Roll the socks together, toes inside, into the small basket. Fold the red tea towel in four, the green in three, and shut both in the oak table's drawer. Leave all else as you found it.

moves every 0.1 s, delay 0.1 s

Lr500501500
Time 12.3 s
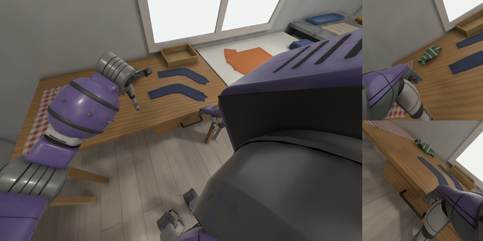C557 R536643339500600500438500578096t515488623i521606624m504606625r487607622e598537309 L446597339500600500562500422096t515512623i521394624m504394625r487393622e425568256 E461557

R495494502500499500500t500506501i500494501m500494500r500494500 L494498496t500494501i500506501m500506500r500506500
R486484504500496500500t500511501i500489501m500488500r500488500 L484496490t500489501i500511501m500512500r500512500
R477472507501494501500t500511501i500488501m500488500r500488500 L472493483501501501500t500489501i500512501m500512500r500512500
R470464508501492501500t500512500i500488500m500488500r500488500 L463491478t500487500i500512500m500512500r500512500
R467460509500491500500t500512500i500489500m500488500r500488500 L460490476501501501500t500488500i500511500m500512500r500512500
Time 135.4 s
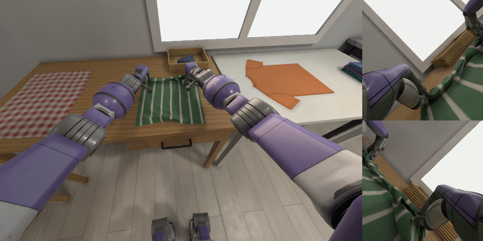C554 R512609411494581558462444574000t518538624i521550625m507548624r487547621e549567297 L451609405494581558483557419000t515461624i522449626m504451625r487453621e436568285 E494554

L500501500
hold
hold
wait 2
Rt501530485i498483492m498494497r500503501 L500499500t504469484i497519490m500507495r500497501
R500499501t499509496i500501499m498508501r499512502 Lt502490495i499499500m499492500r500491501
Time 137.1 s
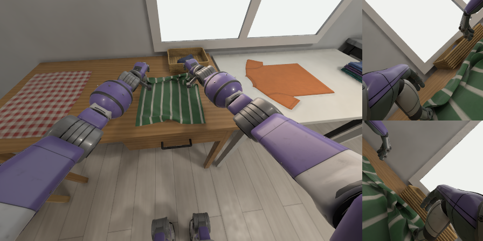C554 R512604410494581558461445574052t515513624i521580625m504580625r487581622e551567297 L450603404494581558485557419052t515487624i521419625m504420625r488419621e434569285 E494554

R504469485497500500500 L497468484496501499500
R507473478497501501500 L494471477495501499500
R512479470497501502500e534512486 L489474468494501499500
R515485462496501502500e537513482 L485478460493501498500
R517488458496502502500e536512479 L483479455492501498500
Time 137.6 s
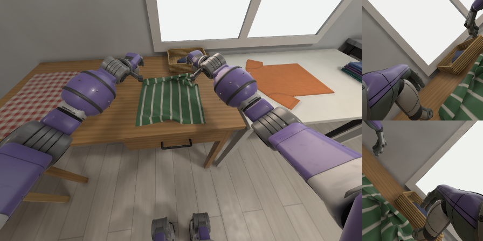C554 R516590398493584554463448577052t515513624i521581625m504580625r487581622e565571292 L447588392496586552484550415052t515487624i521419625m504420625r488419621e417566279 E494554

R517487458497502502500 L482479455492501498500
R516488459496502502500 L482480456492501498500
R517489459496502503500 L482481456492500498500
R517489460496501503500 L482481457493500498500
R517489459496501502500 L482480456492501498500
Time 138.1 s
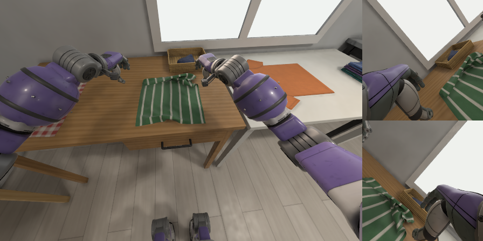C554 R525583375492587549469451582052t515513624i521581625m504580625r487581622e582576280 L437577367499592539485539409052t515487624i521419625m504420625r488419621e397561265 E494554

R516489459496502502500 L482479457492501498500e472476472
R517488458496502502500 L481479456492501498500
R517488459496502502500 L482479457492501498500
R516489460496502502500 L483480458492500498500
R513492468496501502500e523489483 L485484465494500498500
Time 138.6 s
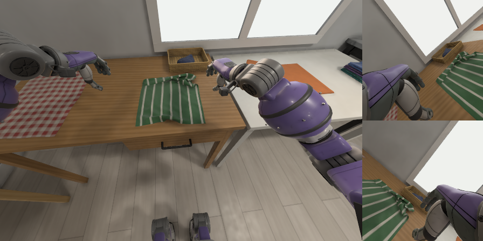C554 R533577353490590543473456586052t515513624i521581625m504580625r487581622e597575268 L428567343502596526484526405052t515487624i521419625m504420625r488419621e382550249 E494554

R510494477497501502500 L489488475495500499500
R505497489 L494494488
R501499497
hold
R500500500
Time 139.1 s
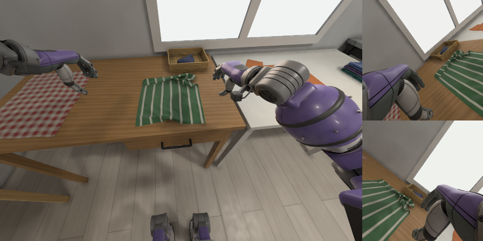C554 R537575344488591541475458587052t515513624i521581625m504580625r487581622e604572262 L424563333503598521485521403052t515487624i521419625m504420625r488419621e378543241 E494554

hold
hold
B497501500
B487504500
L500499499 B474508501
B461511501
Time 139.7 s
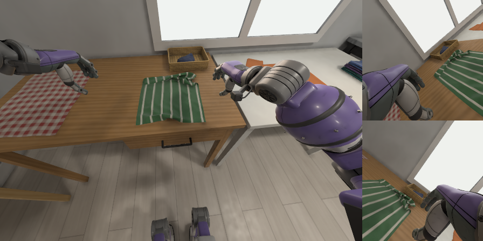C554 R537575344488591540475458587052t515513624i521581625m504580625r487581622e604571262 L424563333503598520485521403052t515487624i521419625m504420625r488419621e378543241 E494554

B451514501
B443516502
B442516502
B444516502
B448515501
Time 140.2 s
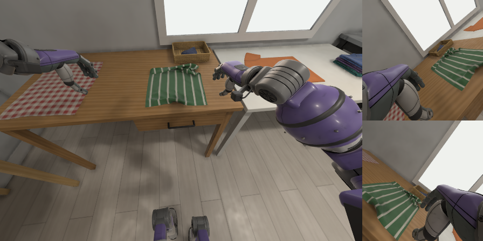C554 R537575344488591541475458587052t515513624i521581625m504580625r487581622e605572265 L424563334503598521485521403052t515487624i521419625m504420625r488419621e378543244 E494554

B457512501
B468509501
B481505501
hold
hold
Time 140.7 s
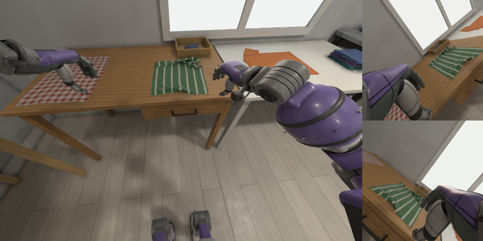C554 R537574344489590541475457587052t515513624i521581625m504580625r487581622e604572263 L424562334503598521485522404052t515487624i521419625m504420625r488419621e378544242 E494554

hold
hold
hold
hold
hold
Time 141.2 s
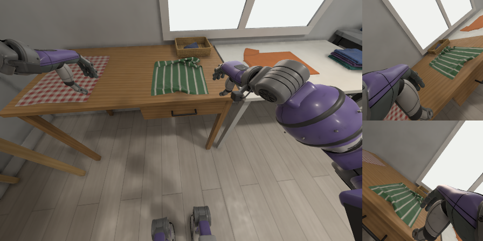C554 R537575344488591541475458587052t515513624i521581625m504580625r487581622e604572262 L424563334503598521485521403052t515487624i521419625m504420625r488419621e378543241 E494554

R496512495503502501500t500502500i500498500m500499500r500498500
R491524489506503501500t500505500i500495500m500496500r500495500
R487536484509505502500r500495500
R485542482511506502500t500504500i500496500m500496500r500496500
R484546480511506502500m500500501
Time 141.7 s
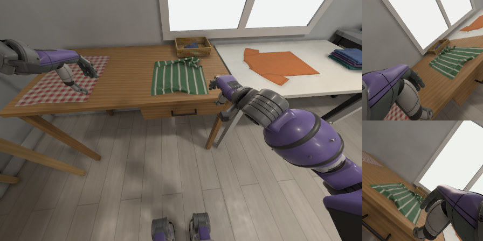C554 R533586340489586550481449584044t515517624i521576625m504577625r487576622e601580254 L424563333503598521485521403052t515487624i521419625m504420625r488419621e378543241 E494554

R483547480511506502500t501511499i500494499m500498500
R483546482512506502500t500501500i500499500m500499500e463533448
R481545485513506502500t500508499i500494499m500496499e455528449
R475543494514505502500t499495501i500502501m500499500e444526457
R470538504514504501500e437521471
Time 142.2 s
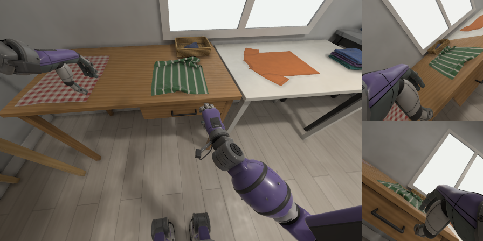C554 R523610331492572569492431572034t515524624i521571625m504574625r487575622e582598227 L424563334503598521485521403052t515487624i521419625m504420625r488419621e378543241 E494554

R466535513512502501500e447515496
R465529518511500501500t500498500e469509522
R471520518510500501500e487504533
R479513514508500501500e495501532
R490506507
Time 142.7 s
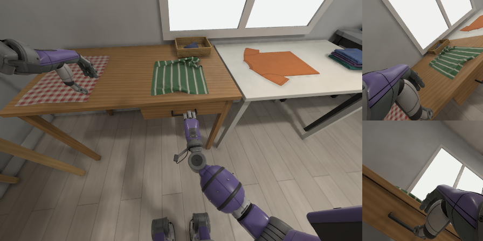C554 R506625339493556582496417556040t515520624i521574626m504574625r487575622e560606229 L424563333503598521485521403052t515487624i521419625m504420625r488419621e378543241 E494554

hold
hold
hold
hold
hold
R500505507
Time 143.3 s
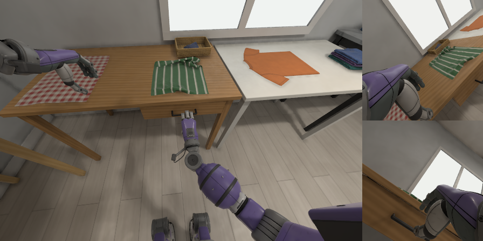C554 R504626340492555583496416555040t515519624i521574626m504574625r487575622e560606233 L424563333503598521485521403052t515487624i521419625m504420625r488419621e378543241 E494554

R499510515
R499514522501500499500
R499518526
R498519527
R498516524
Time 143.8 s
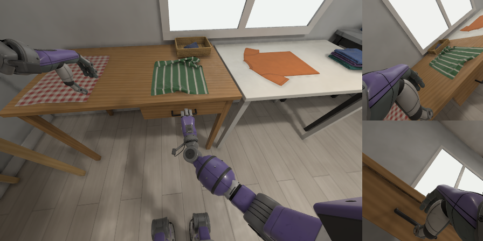C554 R504633351493554584495416554040t515519624i521574626m504574625r487575622e557605242 L424563333503598521485521403052t515487624i521419625m504420625r488419621e378543241 E494554

R498513519
R499509514
R499507510
R499505507
hold
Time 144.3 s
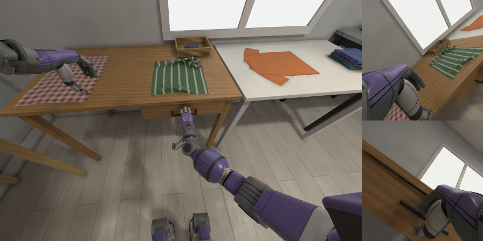C554 R503639359493554584495416554040t515519624i521574626m504574625r487575622e552603253 L424563333503598521485521403052t515487624i521419625m504420625r488419621e378543241 E494554

R500500501
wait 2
Rt500505500i500493499m500495500r500495500
hold
Rt500505500i500494500r500495500
Rt500504500i500496500m500495500r500494500
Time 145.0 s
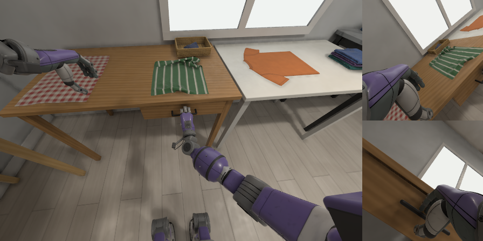C554 R503639360493554584495416554032t515523624i521569625m504571625r487571622e552602254 L424563333503598521485521403052t515487624i521419625m504420625r488419621e378543241 E494554

Rt500504500i500496500m500495500r500495500
Rt500504500i500495500r500494500
Rt500504500i500495500m500495500r500494500
Rt500504500i500495500m500495500r500494500
Rt500504500i500495500m500495500r500494500
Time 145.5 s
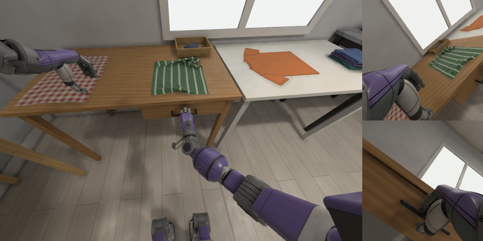C554 R503639360493554584495416554020t515528624i521562625m504565625r487563622e552602254 L424563333503598521485521403052t515487624i521419625m504420625r488419621e378543241 E494554

Rt500504500i500495500m500495500r500494500
Rt500504500i500495500m500495500r500494500
R500500500500499500500t500505500i500495500m500495500r500499499
Rt500505500i500494500m500495500
Rt500505500i500499500m500495500
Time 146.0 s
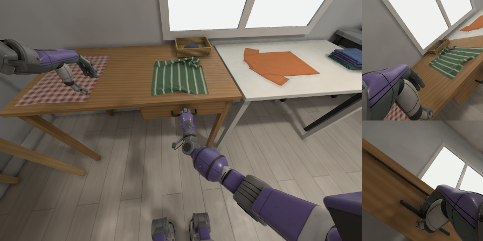C554 R503639360492554584495416554007t515534624i521556626m504557625r487557623e552602254 L424563333503598521485521403052t515487624i521419625m504420625r488419621e378543241 E494554

Rt500505500m500495500
Rt500505500m500499500
Rt500506498i500492498m500498499
Rt502519492i499484494m500494496r501497499
Rt504530484i498477490m501489494r501495498
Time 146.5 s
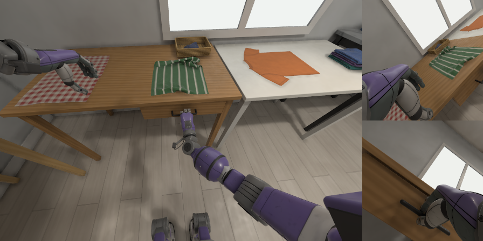C554 R503639360492554584494416554000t515539625i521556626m504554626r487558622e552602254 L424563333503598521485521403052t515487624i521419625m504420625r488419621e378543241 E494554

Rt504533482i497476489m501489494r501494498
Ri497476489
hold
Ri497476488
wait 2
R500498493
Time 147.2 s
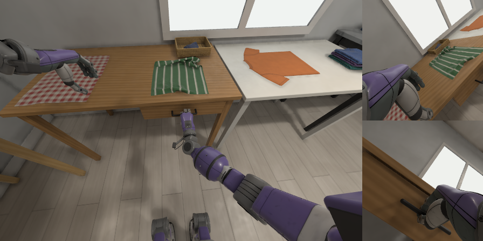C554 R503639360492554584494416554000t515543623i521553626m504550624r488556621e552602255 L424563333503598521485521403052t515487624i521419625m504420625r488419621e378543241 E494554

R500498488
R501498480
R502498473
R503498465499501500500
R503498458
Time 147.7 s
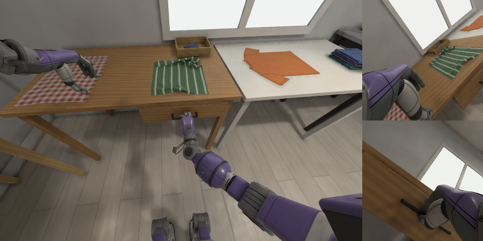C554 R504639352492555583494416554000t515543623i521553626m504550624r488556621e555603249 L424563333503598521485521403052t515487624i521419625m504420625r488419621e378543241 E494554

R504498455
R504498455500500500500
R503498455
R503499455500500500500
R503499454
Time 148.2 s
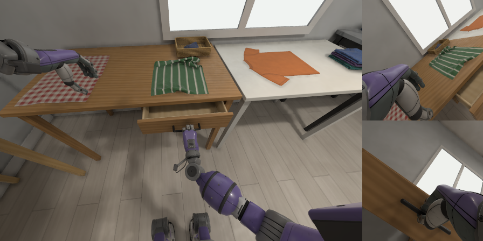C554 R506639331493556583495417556000t515543623i521553626m504550624r488556621e562605232 L424563333503598521485521403052t515487624i521419625m504420625r488419621e378543240 E494554

R503499454499500500500t505530484m500493496r500495498
R503498454
R503498454
R503499454500500500500e510492468
R503499455499500500500
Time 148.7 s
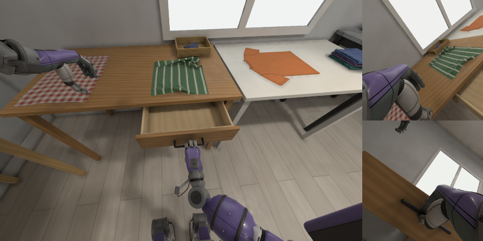C554 R508640309493557582495418557000t515543623i521553626m503550624r487556621e569603217 L424563333503598521485521403052t515487624i521419625m504420625r488419621e378543241 E494554

R503499454
R503499454
R503499455499500500500
R503499456
R502499462
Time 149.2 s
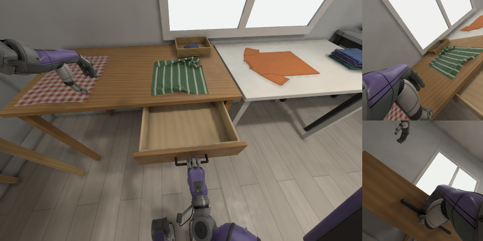C554 R510640288493558581495419558000t515543623i521553626m503550624r487556621e573598204 L424563333503598521485521403052t515487624i521419625m504420625r488419621e378543241 E494554

R501499471
R500499480
R499499485
R499499490i498476488r501494498
hold
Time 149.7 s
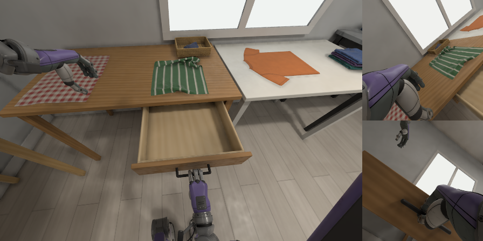C554 R511640278493558581495419558000t515543623i521553626m503550624r487556621e576595199 L424563333503598521485521403052t515487624i521419625m504420625r488419621e378543241 E494554

hold
hold
R500500499
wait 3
R500500500
Ri498476488m501495498r501495498
hold
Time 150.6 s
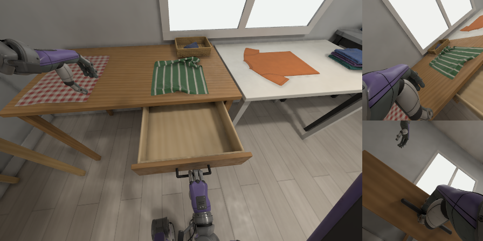C554 R511640279492558581495419558000t515544623i521552626m504549623r488553621e576595199 L424563333503598521485521403052t515487624i521419625m504420625r488419621e378543241 E494554

Rt505528484m501493496
R500500500
Ri498477488
Rt504527485
hold
Rt503521489i499483492m501495498
R500498496t501507496i501495498m500498499r500499500
R499497493t499497499i501503501m500501500r500501500
R499497493t499496499i501504501m499502500r500501500
Ri500504500m500502499r500502499
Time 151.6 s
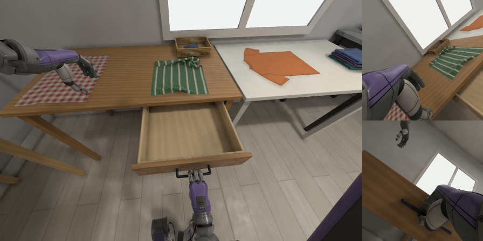C554 R511640278493558581495419558000t515541622i522554626m504549624r488554621e576595199 L424563333503598521485521403052t515487624i521419625m504420625r488419621e378543241 E494554

Rt500498500m500501499r500501499
Rt500496501i500505500m500504499r500504499
Rt500489502i500510500m500510500r500509500
Rt500483502i500515500m500518500r500516500
Rt500480502i500517500m501523499r501520499
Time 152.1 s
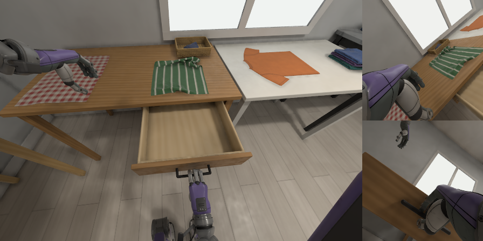C554 R510639277492558581495419558014t514533623i522563626m503560625r488563621e576595199 L424563333503598521485521403052t515487624i521419625m504420625r488419621e378543241 E494554

R500500500r500512500
Rt501492500m501508500
Rt501498500i499502499m500500501
hold
hold
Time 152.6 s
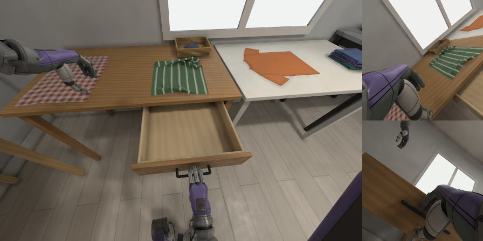C554 R510639277493558581495419558047t515516624i521577626m504578625r488578621e576595198 L424563333503598521485521403052t515487624i521419625m504420625r488419621e378543241 E494554

hold
R500500499
R500499499
R501498498499500500500
R505493494496497499500
R508484490492493498500
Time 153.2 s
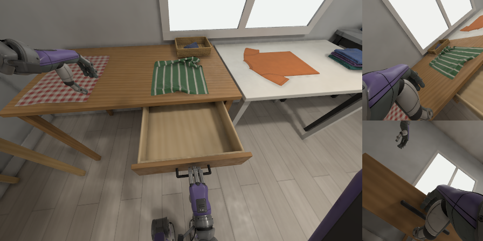C554 R511638276492559580495420559046t515516624i521578625m504577625r488578622e576594198 L424563333503598521485521403052t515487624i521419625m504420625r488419621e378543241 E494554

R507468495490492498500e532479495
R503454503490494498500e527480495
R501450513490495498500e517485495
R501454521490496498500e508493499
R502465535491498498500e501507513
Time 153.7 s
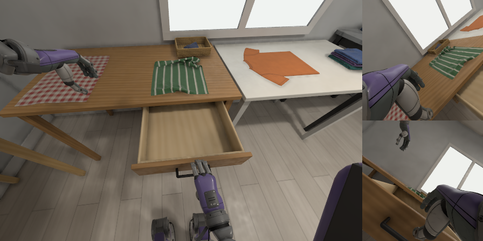C554 R513619277486574566484433572046t515516624i521578625m504577625r488578622e589585194 L424563333503598521485521403052t515487624i521419625m504420625r488419621e378543241 E494554

R503479547492499498500e496519532
R503487552492500498500e496523547
R503490554491500498500e497521558
R504489552490499498500e497515563
R505487551489499498500e497509565
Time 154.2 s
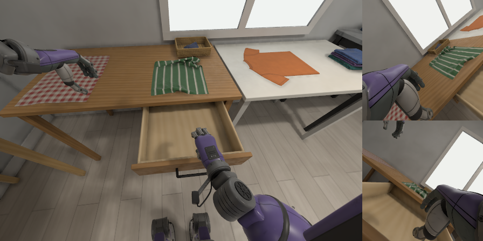C554 R515609303488584553481446582046t515516624i521578625m504577625r488578622e589593214 L424563333503598521485521403052t515487624i521419625m504420625r488419621e378543241 E494554

R506480550487499497500e496502570
R507474547486499497500e494494572
R508468544484499496500e492487573
R509465539483498496500
R508468531486498497500
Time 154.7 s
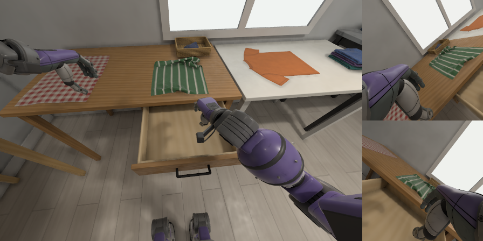C554 R519596327494595529477470593046t515516624i521578625m504577625r488578622e586593251 L424563333503598521485521403052t515487624i521419625m504420625r488419621e378544241 E494554

R506477522490498498500
R503487511494499499500
hold
R499500500
hold
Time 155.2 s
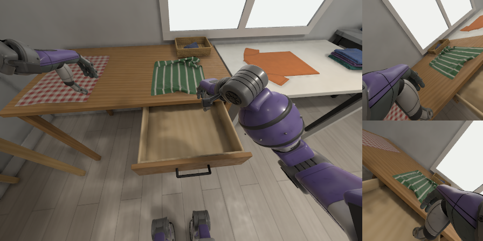C554 R522588335496599516474483595046t515516624i521578625m504577625r488578622e583586269 L424563333503598521485521403052t515487624i521419625m504420625r488419621e378543241 E494554

hold
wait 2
B500503500
B501507500
B501510501
B502513501
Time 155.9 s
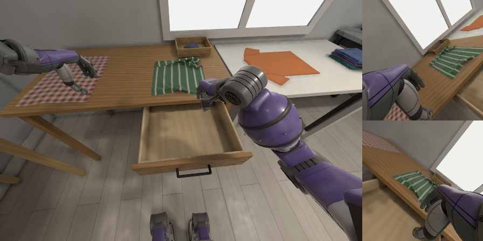C554 R522588335495599516474483595046t515516624i521578625m504577625r488578622e582586269 L424563333503598521485521403052t515487624i521419625m504420625r488419621e377543241 E494554

B502517501
B502520501
B502523502
B503526502
B504528502
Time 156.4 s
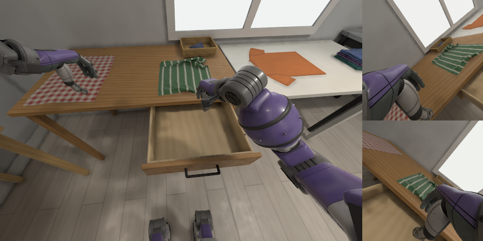C554 R522588335495599516474483595046t515516624i521578625m504577625r488578622e583586269 L424563333503598521485521403052t515487624i521419625m504420625r488419621e378543241 E494554

B504530501
B503532502
B503534502
B504536502
B505538502
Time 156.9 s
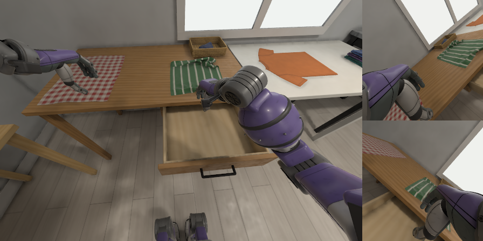C554 R522588335495599516474483595046t515516624i521578625m504577625r488578622e583586269 L424563333503598521485521403052t515487624i521419625m504420625r488419621e377543241 E494554

B505539503
B504539503
B504539502
B504539502
B505539502
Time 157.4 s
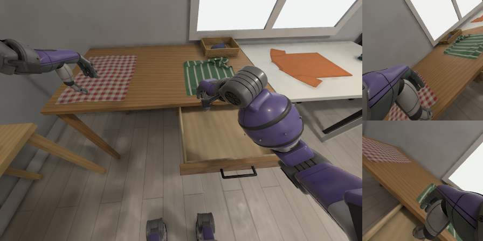C554 R522588335495599516474483595046t515516624i521578625m504577625r488578622e583586269 L424563334503598521485521403052t515487624i521419625m504420625r488419621e378543241 E494554

B505539502
B504537502
R500500500 B504535503
B504534503
B504533502
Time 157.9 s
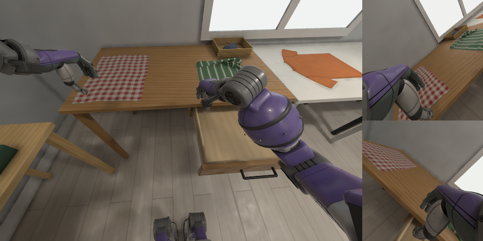C554 R522588335495599516474483595046t515516624i521578625m504577625r488578622e583586269 L424563334503598521485521403052t515487624i521419625m504420625r488419621e378543241 E494554

B503531501
B503528502
B503525502
B503522501
B502520501
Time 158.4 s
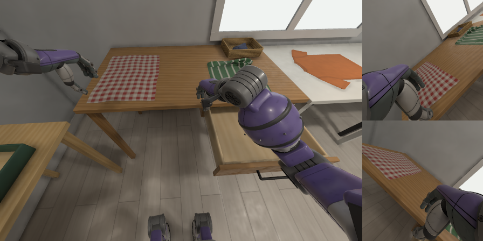C554 R522588335496599516474483595046t515516624i521578625m504577625r488578622e583586269 L424563334503598521485521403052t515487624i521419625m504420625r488419621e378543241 E494554

B502517501
B501513501
B501509501
B501505500
B501502500
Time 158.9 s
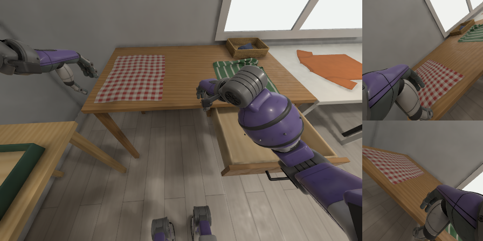C554 R522588335496599516474483595046t515516624i521578625m504577625r488578622e583586269 L424563333503598521485521403052t515487624i521419625m504420625r488419621e378543241 E494554

B505502500
B514504500
B526506500
B537508501
B546511501
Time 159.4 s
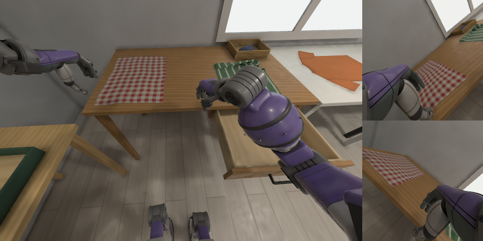C554 R522588335495598517474483595046t515516624i521578625m504577625r488578622e583586270 L424562334503598521485522404052t515487624i521419625m504420625r488419621e378544242 E494554

B553512501
B559514501
B562514501
B564515501
B563514501
